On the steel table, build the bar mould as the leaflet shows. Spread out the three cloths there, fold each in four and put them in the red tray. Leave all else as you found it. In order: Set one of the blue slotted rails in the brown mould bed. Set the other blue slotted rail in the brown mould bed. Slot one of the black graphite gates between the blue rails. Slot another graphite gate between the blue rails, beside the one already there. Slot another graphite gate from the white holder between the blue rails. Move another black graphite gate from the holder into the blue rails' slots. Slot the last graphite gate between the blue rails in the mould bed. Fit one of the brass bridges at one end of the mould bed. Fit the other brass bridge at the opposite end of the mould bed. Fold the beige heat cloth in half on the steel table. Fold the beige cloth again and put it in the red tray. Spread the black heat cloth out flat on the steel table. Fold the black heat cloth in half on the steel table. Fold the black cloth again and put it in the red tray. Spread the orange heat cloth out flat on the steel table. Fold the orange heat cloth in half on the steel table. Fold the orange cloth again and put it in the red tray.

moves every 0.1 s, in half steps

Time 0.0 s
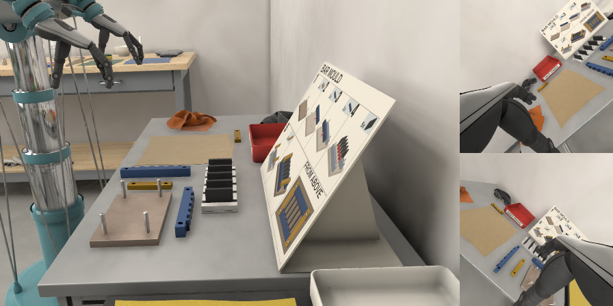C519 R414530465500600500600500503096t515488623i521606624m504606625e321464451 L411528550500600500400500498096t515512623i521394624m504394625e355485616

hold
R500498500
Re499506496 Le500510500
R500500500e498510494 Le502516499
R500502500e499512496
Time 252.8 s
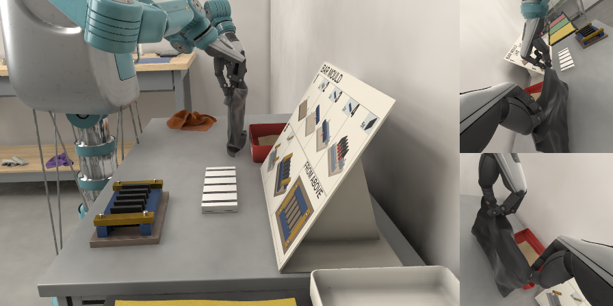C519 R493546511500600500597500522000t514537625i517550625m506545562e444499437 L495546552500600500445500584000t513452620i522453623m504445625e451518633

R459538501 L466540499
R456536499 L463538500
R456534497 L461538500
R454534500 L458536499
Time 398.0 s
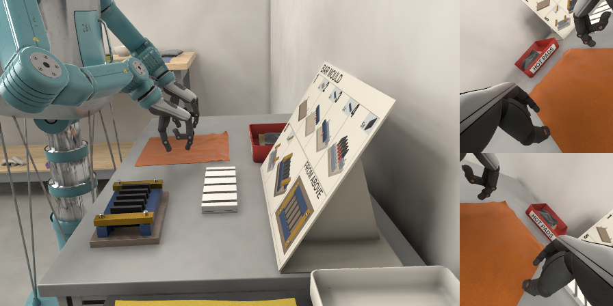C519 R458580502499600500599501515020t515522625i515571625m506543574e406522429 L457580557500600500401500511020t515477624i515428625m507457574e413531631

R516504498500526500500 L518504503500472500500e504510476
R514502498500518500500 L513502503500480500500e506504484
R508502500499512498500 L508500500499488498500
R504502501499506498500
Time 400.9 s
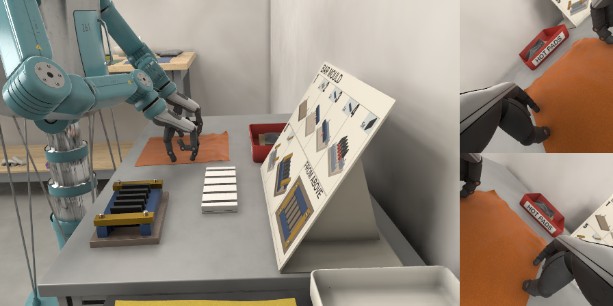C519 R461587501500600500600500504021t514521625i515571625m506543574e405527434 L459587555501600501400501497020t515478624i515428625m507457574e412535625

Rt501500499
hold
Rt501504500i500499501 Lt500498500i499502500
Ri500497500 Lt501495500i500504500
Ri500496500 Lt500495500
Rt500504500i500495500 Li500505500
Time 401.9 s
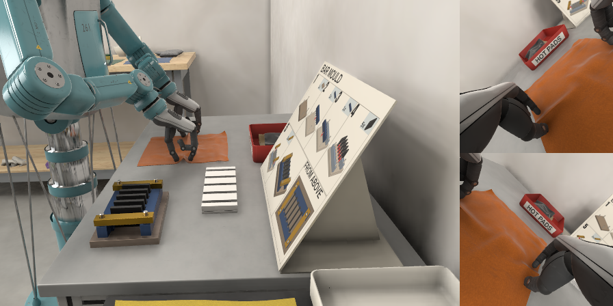C519 R461587501500600500600500504011t515528624i515565625m506543574e405527434 L459587555500600500400500497011t515471625i515434625m507457574e412535625

Ri500495500 Lt500495500i500505500
Rt500505500i501494500 L500506500t501495500i501505500
R498508499t500505500i501494500 Lt501495500i501505500
Rt500505500i501494500 Lt501495500i501505500
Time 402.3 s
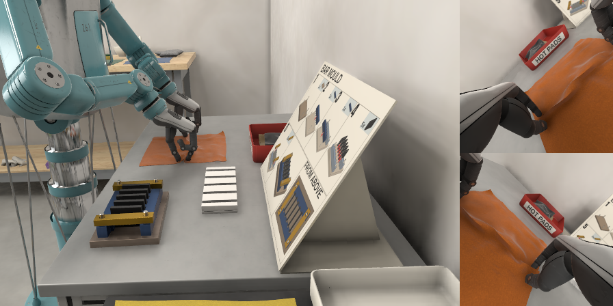C519 R461587501500600500600500504002t515534625i516558626m506543574e405527434 L459587555500600501400500497002t515465625i516441626m507457574e412535625

Rt500505500i501494500 Lt500495500i500505500
Rt500505500i501494500 Lt500495500i500505500
Rt500505500i501494499 Lt500495500i501506500
Rt500506499i501494498 Lt500493500i501506499
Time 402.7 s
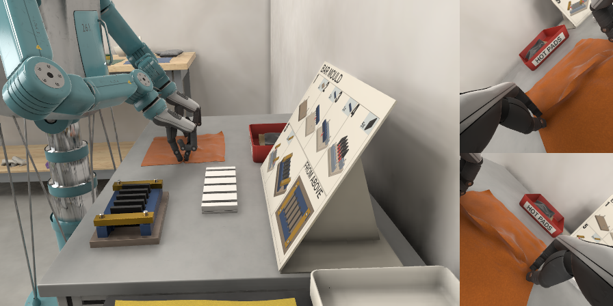C519 R461587501500600500600500504000t515538625i517554626m506543574e405527434 L459587555501600500400501497000t515461625i516445626m507457574e412535625

R498506499t500507499i500496499 Lt500492499i501507498
Rt501513495i502486495m500500499 Lt500496499i500504499
R499508498t503524489i505474488m500500497 L501506502t502485494i503517494m500500498
Rt504534483i507465481 Lt503473488i505528488m500500497
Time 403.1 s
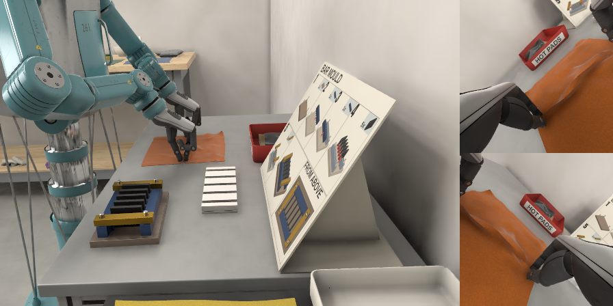C519 R461587501500600500600500504000t515539625i516553626m506543573e405527434 L459587555500600500400500497000t515460626i516446626m507457574e412535625

Rm500500497 Lt504465482i507535481m500500497
Rm500500497 Lm500500497
Rm500500497 Lt504464482m500500497
Rm500500497 Lm500500497
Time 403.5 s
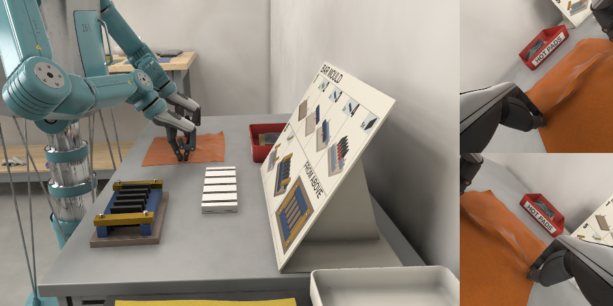C519 R461587501500600500600500504000t515540625i517553626m506543569e405527434 L459587555500600500400500497000t515460625i517447626m507457570e412535625

Rm500500497 Lm500500497
Rm500500497 Lm500500497
Rm500500497 Lm500500497
Lm500500497
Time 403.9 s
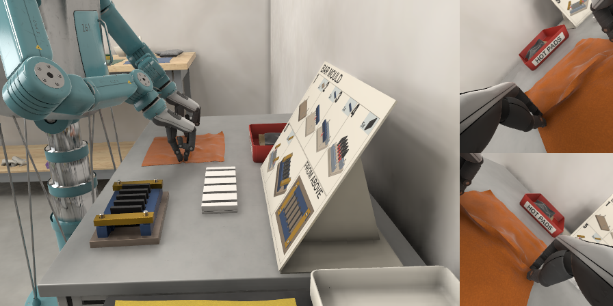C519 R461587501500600500600500504000t515540625i517553626m506543565e405527434 L459587555500600500400500497000t515460625i517447626m507457566e412535625

Rm500501498 L499508502m500500497
Lm500499498
R500508500m500501499 L499506502
Lm500499499
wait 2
R499506498 L500508500
hold
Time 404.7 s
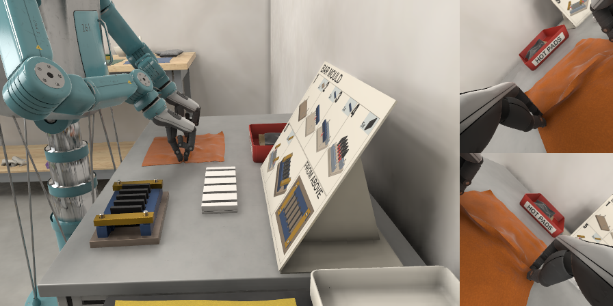C519 R461587501500600500600500504000t515540625i517553626m506545563e405527434 L459587555500600500400500497000t515460625i516447626m507455563e412535625

hold
L501506502
R499502498 L501502502
R499496498 L501498502
R500492500t504533483 L500492500
R500486500 L500486500
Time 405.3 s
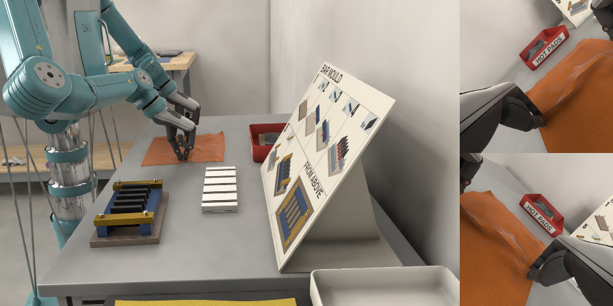C519 R460586501500600500600500504000t515540625i517553626m506545563e405527433 L459586555500600501400500497000t515460625i516447626m507455563e412535625

R500482500 L500482500
R502480499 L500480500
R502480499500502500500 L500478500
R499474498 L500474500499500502500
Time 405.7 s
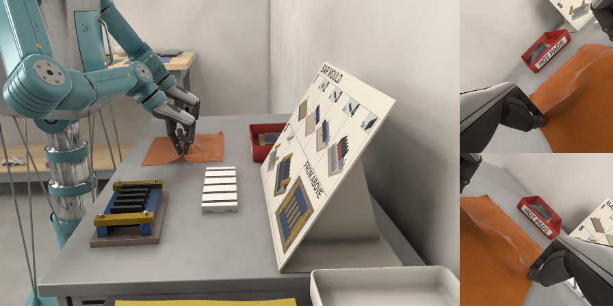C519 R461582500500600500600500503000t515540625i517553626m506545563e406526433 L459581555500600501400500497000t515460625i516447626m507455563e413535625

R498470499 L498470501
R498464501499500502500 L498464501
R498460501 L498460501501500502500
R498456501501500502500 L498458501501500504500e518490499
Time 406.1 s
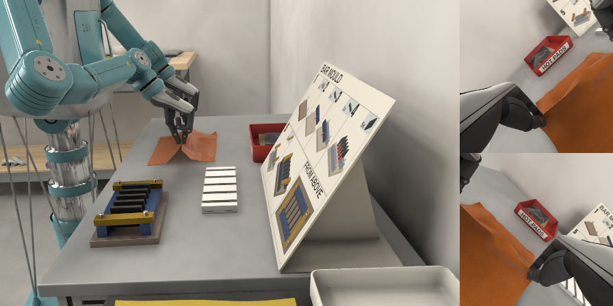C519 R460574500499600499600501503000t515540625i517553626m506545563e407524432 L458573556498600500400498497000t515460625i516447626m507455563e414534625

R498456501501500502500 L498456501e520488499
R496458501499500504500 L496456499501500504500
R496458499499500504500 L496458499
R494460500499500504500 L496462499499500504500
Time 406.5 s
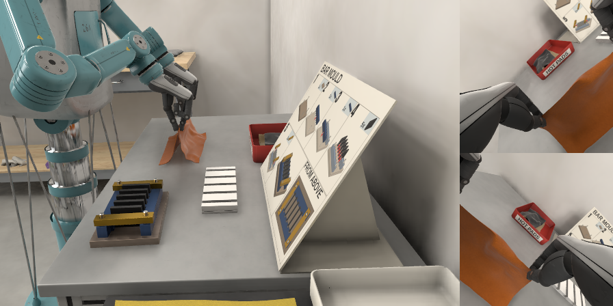C519 R459564500496600500600504503000t515540625i517553626m506545563e410522431 L458564556496600500400496497000t515460625i516447626m507455563e418532625

R494464500499500504500e516486498 L494464500
R492466500499500504500e516486498 L491466498499500504500
R490468501501500504500 L492468500502500506500
R492472500501500504500 L492472500502500506500
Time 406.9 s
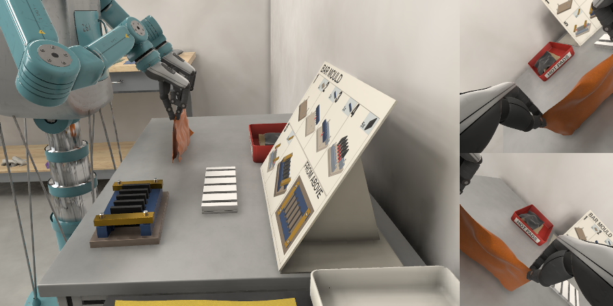C519 R457557501494600500600506503000t515540625i517553626m506545563e413520431 L456557555493600500400493497000t515460625i516447626m507455563e420530623

R494476500499500504500 L492476500
R496480499499500504500 L496482499499500502500
R496488501 L498488499
R498496501 L498494499501500502500i507534481
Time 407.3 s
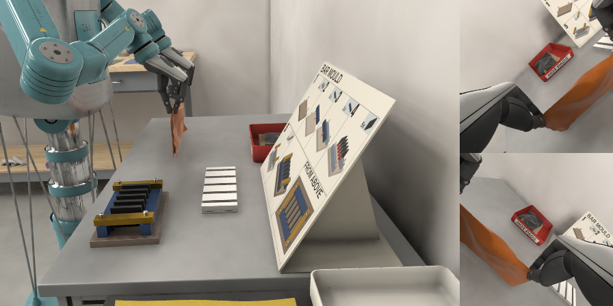C519 R456554500491600499600509503000t515540625i517553626m506545563e414519431 L455554555491600500400491497000t515460625i516447626m507455563e421530622

hold
hold
R500500500
hold
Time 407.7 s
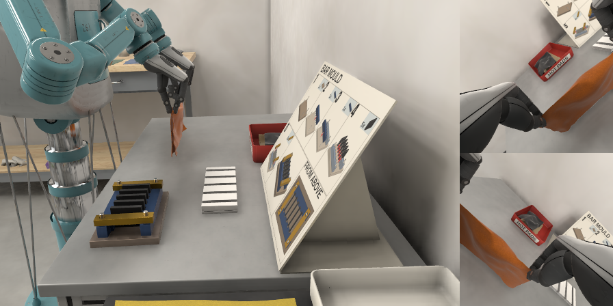C519 R456554500491600499600509503000t515540625i517553626m506545563e414519431 L454554555491600500400491497000t515460625i516447626m507455563e422530622

hold
hold
hold
hold
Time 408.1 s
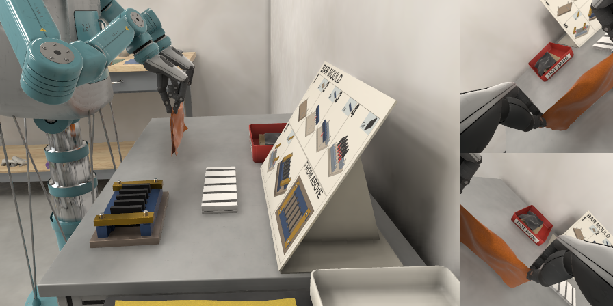C519 R456554500491600499600509503000t515540625i517553626m506545563e414519431 L454554555491600500400491497000t515460625i516447626m507455563e422530622

hold
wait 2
R500502500 L500502500
R500506500501500502500 L500506500
R498512499 L500512500499500502500
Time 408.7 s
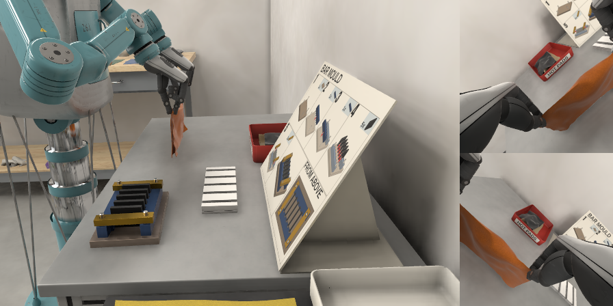C519 R456555500491600500600509503000t515540625i517553626m506545563e414519431 L454555555491600500400491497000t515460625i516447626m507455563e421530622

R498516499501500504500 L498516501
R500520500501500504500 L501520502499500502500
R502522499499500504500 L502522501499500504500
R506522500500500506500 L506522500500500506500
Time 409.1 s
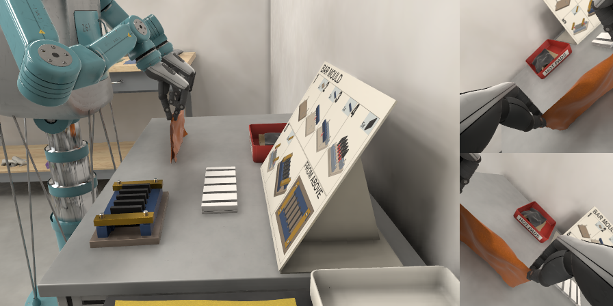C519 R456558500488599500599512503000t515540625i517553626m506545563e413520431 L455558556488599499401488497000t515460625i516447626m507455563e420531623

R513520501500500508500 L511520501500500506500
R518520499500500508500 L517520502500500506500
R521520501500500506500 L521520501500500508500
R521520500500500508500 L523520500500500508500
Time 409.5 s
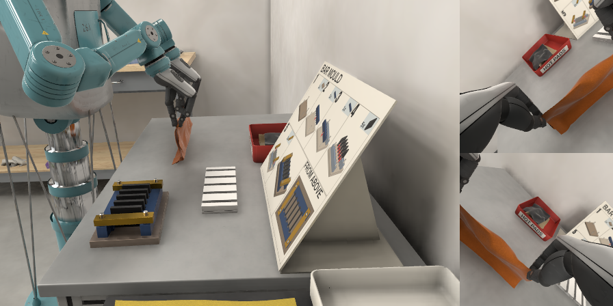C519 R459563500482598499598518503000t515540625i517553626m506545563e414520433 L458563556482598500402482497000t515460625i516447626m507455563e420531623

R523520500500500508500 L523520500498500509500
R527520501500500508500 L525522501498500509500e512492497
R528522503501500510500 L527522501499500511500
R529522500501500510500 L529522500501500510500
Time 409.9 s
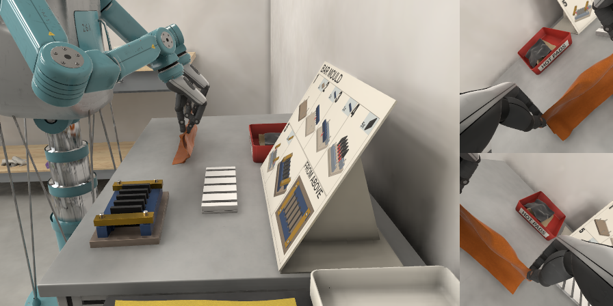C519 R465568501474597500597526503000t515540625i517553626m506545563e417521435 L463568556475597499403475497000t515460625i516447626m507455563e422530622

R531522500501500510500 L531522500501500510500
R531524500498500509500 L531524500499500511500
R531524500498500509500 L531524500498500509500
R530524502501500510500 L532524502498500509500
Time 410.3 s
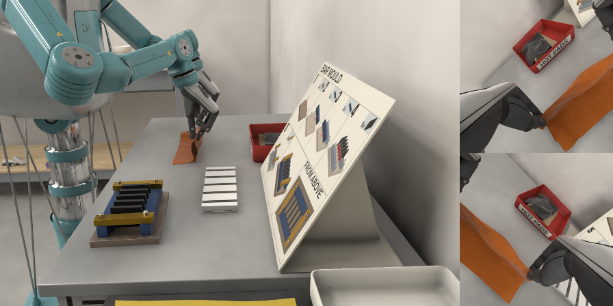C519 R470572500468595499595532503000t515540625i517553626m506545563e421522439 L469572556469595499405469497000t515460625i516447626m507455563e424529619

R530522502501500510500 L532522502499500511500
R531522500499500511500 L532522502501500510500
R531522500499500511500 L532522502501500510500
R531524500501500510500 L531522500499500511500
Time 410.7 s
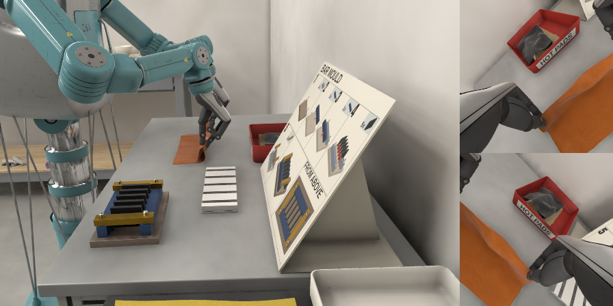C519 R476577501461592499592539503000t515540625i517553626m506545563e425522445 L475577556461592499408461497000t515460625i516447626m507455563e427527615

R532522502501500510500 L531522500499500511500
R530520502499500511500 L529522500501500510500
R527520501498500509500 L527520501500500508500
R523518500500500506500 L523516500500500506500
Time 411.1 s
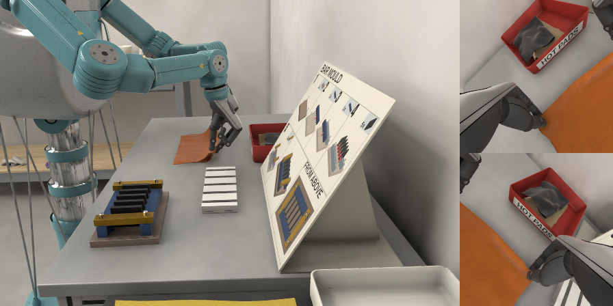C519 R483582501453588499588547503000t515540625i517553626m506545563e430521451 L482582556453588499412453498000t515460625i516447626m507455563e431525609

R518514499500500506500 L519512501500500506500
R516512500500500506500 L517512502500500506500
R516512500500500506500 L517512502500500506500
R515510502 L515510500499500504500
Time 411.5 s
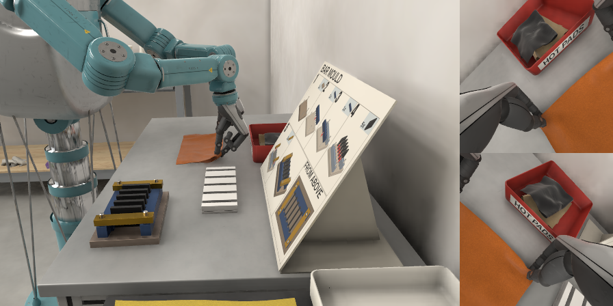C519 R486584501449586499586551503000t515540625i517553626m506545563e433521456 L485584556449586498414449498000t515460625i516447626m507455563e433523605

R513508501501500504500 L512510499499498504500
R508508500 L508508500
R506506498 L506504500
R504502499498500501500
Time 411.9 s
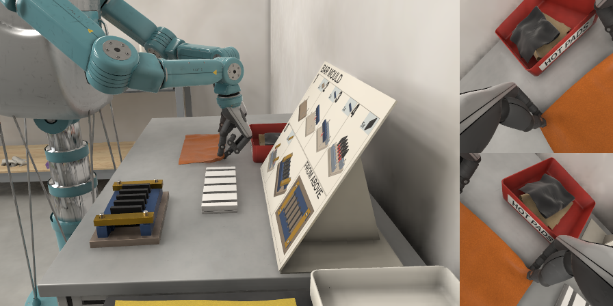C519 R488586501447585499585553503000t515540625i517553626m506545563e434520458 L487585556448585498415448497000t515460625i516447626m507455563e435522603

L502500499
hold
hold
hold
Rt504529486i506470484m500500501 L500500500501500502500t503468484i506530484m500500501
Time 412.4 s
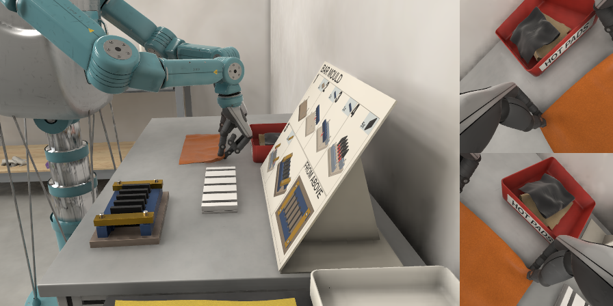C519 R488586501447585498585553503000t515540625i517553626m506545563e434520459 L487585556448585498415448497000t515460625i516447626m507455563e435521602

Rt502513493i503486493m500499505 Lt502485493i503513494m500501505
Rt500494499i499509500m500500506 Lt500505498i499494499m500501509
Rt500487500i498513499m500498508 Lt500512499i498484500m500499508
Rt499486501i496514499m500500507 Lt499514500i497486499m500500506
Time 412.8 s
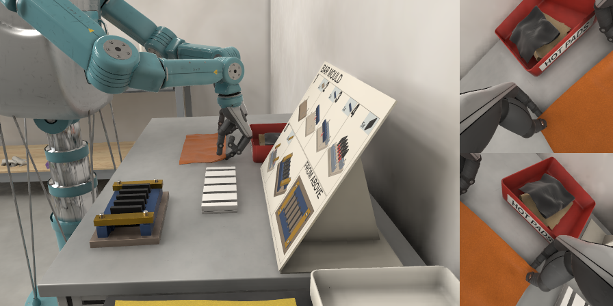C519 R488586501447585498585553503004t516533624i516562625m506543571e434520459 L487585556447585498415447497005t516467624i516438626m507456571e435521602

Rt499490501i498509500m500500505
Rt500497500i499504500 Lt499504500
Ri500503501 Lm500500501
Lt500499500i499497501
R500500500 L500500500
R501498502i499504501 L500498500500502500500
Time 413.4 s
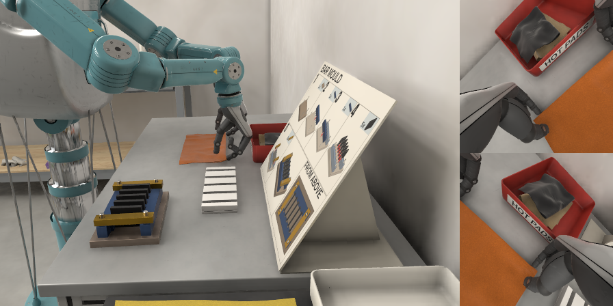C519 R488585501447585498585553503012t515527624i516565625m506544574e434520459 L487585556447585498415447497013t515473624i515434625m507456574e435521602

L501498502i500497501
R501498502 L501498502
R500498500 L500498500i500498501
R502496499 L499496498501500502500
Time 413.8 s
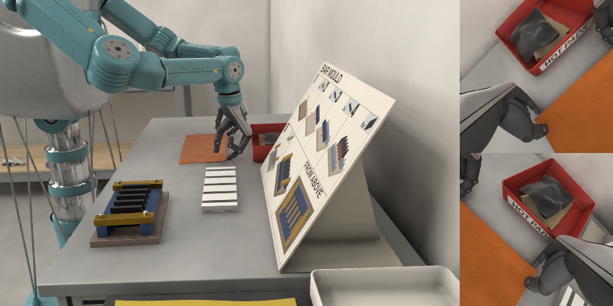C519 R488585501447585498585553503013t515527624i515567625m506544574e434520459 L487585556447585498415447498013t515473624i515433625m507456574e435521602

R502496499
R502496499i500499500 L500496500i500501500
R502494499 L502494501i500502499
R504490501i500498500 L504488501
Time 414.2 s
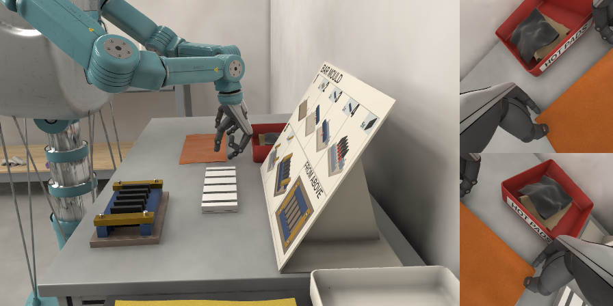C519 R489584501447585498585553503013t515527624i515567626m506544574e435520459 L487584556447585499416447498014t515473624i515432626m507456574e435521602

R506486500 L506484500
R506482500502500499500 L508482500501500498500
R508478500501500498500e508488492 L510478499
R506476500501500496500 L506476500500500494500
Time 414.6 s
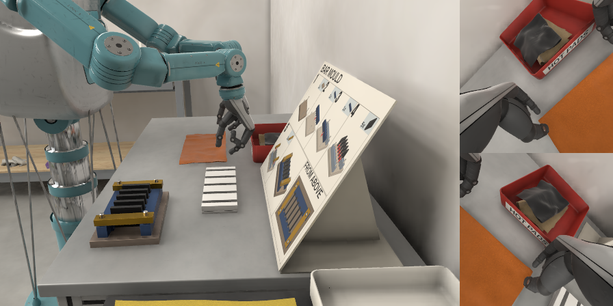C519 R490580501448585499585552503013t515527624i515566626m506544574e436518458 L489580556447585499415447497013t515473624i515433625m507456574e436519602

R504474499500502492500 L502474499499500490500
R496472499500502485500 L496474499500500485500
R490472501501500481500 L490474501500500484500
R487478499502500483500 L487478499500500484500
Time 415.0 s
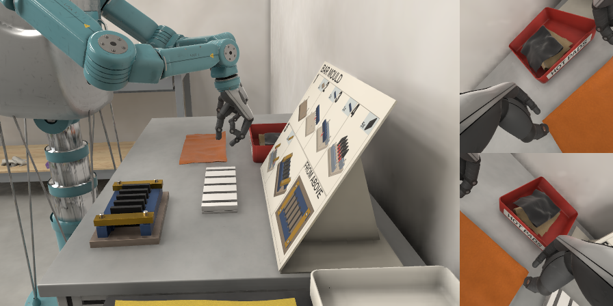C519 R490574501457590499590543503013t515527624i515566626m506544574e434518452 L488574556456590499410456498013t515473624i515433625m507456574e435521607

R489484499501500487500 L490486501501500487500e494504522
R494492500 L494492500
R498498501499500498500 L498496499499502498500
R500500500
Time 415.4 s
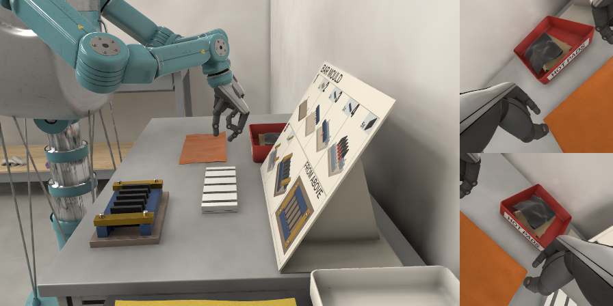C519 R489572501462593500593538503013t515527624i515566626m506544574e432518449 L487572556462592499408462498013t515473624i515433625m507456574e434522611

L501500502500500500500
hold
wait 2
R501500502499496498500t500495500i500505499 L499500498499504498500t500507500i500494500
R499500502501492498500t500492500i500508499 L495500495499508496500t500508500i500492500
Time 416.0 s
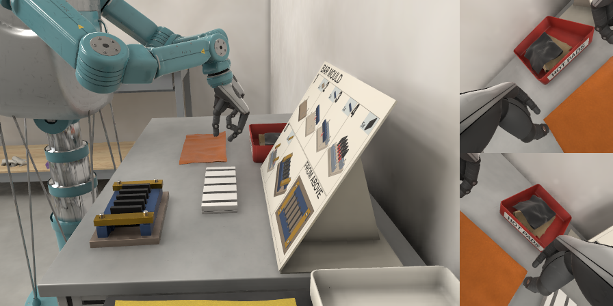C519 R489572501462593499593538503014t515526624i515567626m506544574e432518449 L487572556462593499407462499015t515474624i515432625m507456574e434522611

R497500505503484495500i500507500 L488500493498516494500
R498500507502478493500 L483500490498522494500i500497500
R496500509504472491500 L478500487498526492500
R497498511504470491500 L478500487495530491500
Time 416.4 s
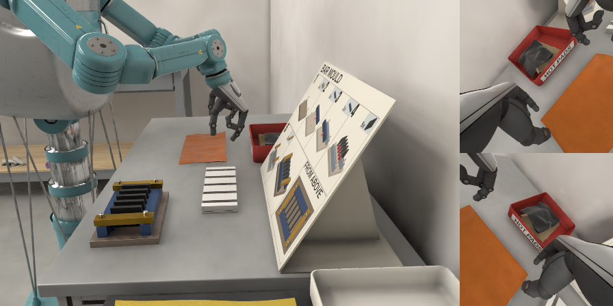C519 R489572502467594495593533518024t515519624i515574625m506544574e431518447 L484572554467594504407467513024t515480624i515426625m507456574e432523614

R495498512504468491500 L476498488495532491500
R497498511504468491500 L476498488495532491500
R497500511506468490500 L476498488495532491500
R497498511506468490500 L476498488495532491500
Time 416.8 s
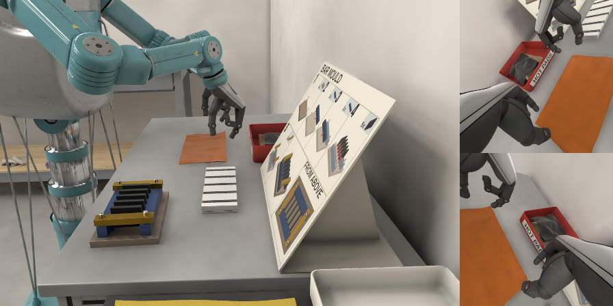C519 R488572504475596492589527537024t515519624i515574625m506544574e429518445 L480572552474596507409473533025t515480624i515426625m507456574e429524618

R494498510504468491500 L475498486497532490500
R494500510504470491500 L475500486497532490500
R495500512504470493500 L478500487495532491500
R497500511504468493500 L478500487496532493500
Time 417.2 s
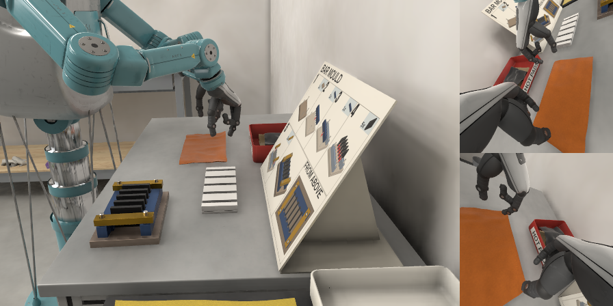C519 R487572507484598490578519560024t515519624i515574625m506544574e428517443 L475572549484598510419482556025t515480624i515426625m507456574e427525622

R497500513506468492500 L477502485496532493500
R497502518506468492500 L478502481494532493500
R495504520505468495500 L482504480495532495500
R494504524505468496500 L483504478495532495500
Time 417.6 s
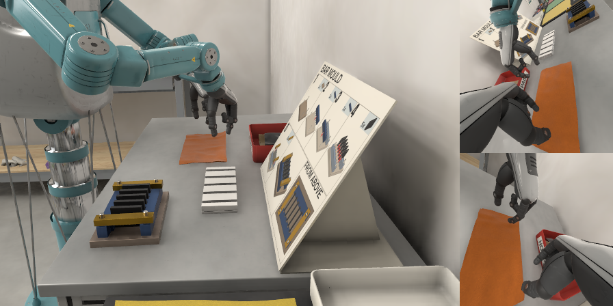C519 R487572510492599491562512577024t515519624i515574625m506544574e428517443 L470572546492599509434487574025t515480624i515426625m507456574e426525624

R495506526505468496500 L485506475495532497500e508492500
R495506528507466496500 L484506473493532498500
R495506526506466498500 L485506475493532498500
R495506526506468498500 L485506475495532497500
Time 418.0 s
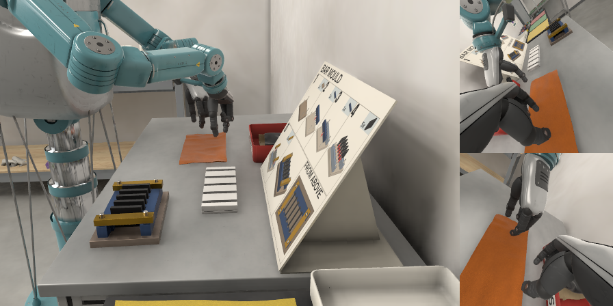C519 R486574516496600493542508591024t515519624i515574625m506544574e430517446 L467574540496600507453492588025t515480624i515426625m507456574e428524624

R495506526506468498500 L484508473495532497500
R497508526505468496500e514496519 L484508473493532498500
R497510526505468496500 L485508475493532498500
R497512526506472498500 L487510477496530499500
